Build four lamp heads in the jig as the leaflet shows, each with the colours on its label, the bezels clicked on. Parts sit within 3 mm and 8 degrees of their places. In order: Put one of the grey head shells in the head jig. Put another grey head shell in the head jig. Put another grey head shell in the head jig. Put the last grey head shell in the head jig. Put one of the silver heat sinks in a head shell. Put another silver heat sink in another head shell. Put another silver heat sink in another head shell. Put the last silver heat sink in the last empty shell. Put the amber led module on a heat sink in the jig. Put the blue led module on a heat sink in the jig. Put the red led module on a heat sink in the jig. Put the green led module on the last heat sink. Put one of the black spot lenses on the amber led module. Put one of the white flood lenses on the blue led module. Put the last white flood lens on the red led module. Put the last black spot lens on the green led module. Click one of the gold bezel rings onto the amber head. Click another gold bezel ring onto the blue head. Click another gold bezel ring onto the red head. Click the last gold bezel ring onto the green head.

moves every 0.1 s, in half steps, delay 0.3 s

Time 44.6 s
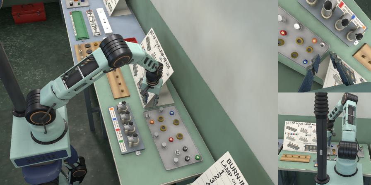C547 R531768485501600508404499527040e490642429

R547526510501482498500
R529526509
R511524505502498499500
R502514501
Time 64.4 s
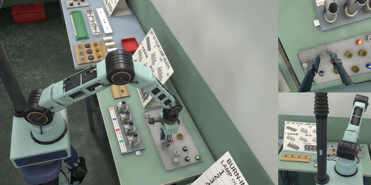C547 R545777429500600500471500596040e492641412

R500512500
hold
R500502500
R500500500500500500473
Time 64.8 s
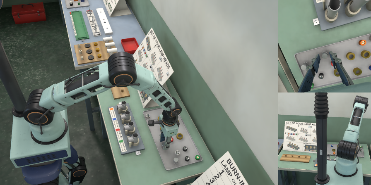C547 R545781429500600500472500596040e494644411

hold
hold
hold
hold
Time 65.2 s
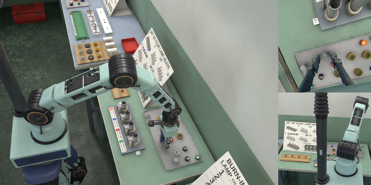C547 R545782429500600500471500596038e494644411

hold
hold
hold
R500488500
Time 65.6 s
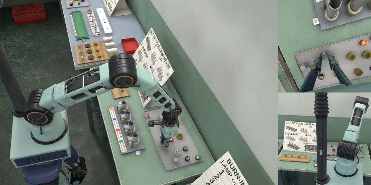C547 R545782429500600500472500596023e494644411

R498476499
R488464505
R476454512
R454450525
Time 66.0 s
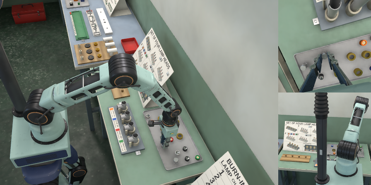C547 R545780429500600500472500596023e493643411

R433450536
R423452542
R421452543
R421456543
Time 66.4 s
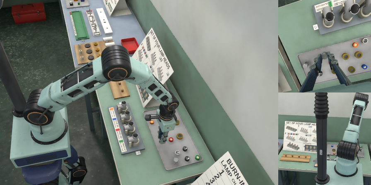C547 R540772432500600500471500596023e487635412

R419462543
R419470543
R421480541
R436496533
